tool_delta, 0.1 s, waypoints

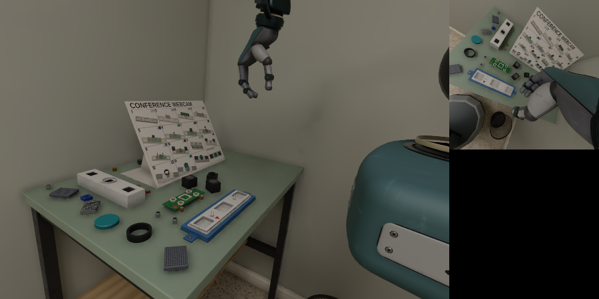R 85 -3 575, 31 91 -26, -62 41 67, 36, tips 15 21 124, 21 72 125, 4 72 125. Base. Camera 1133, 2 26 96, 100 -8 0

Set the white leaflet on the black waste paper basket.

R500500500500500501499t500500500i500500500m500500500 B500500514
